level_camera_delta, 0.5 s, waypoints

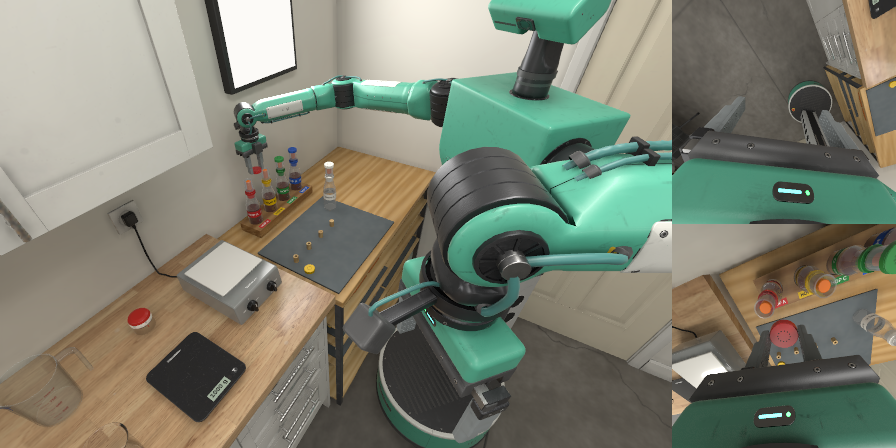R -315 636 1117, 1 100 0, 65 0 76, 40. L 100 343 172, 0 100 0, -30 0 95, 110. Base. Camera 932, -1 64 77, 100 1 0

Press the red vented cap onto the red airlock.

R459510498501500501490 L500500500 B500500500
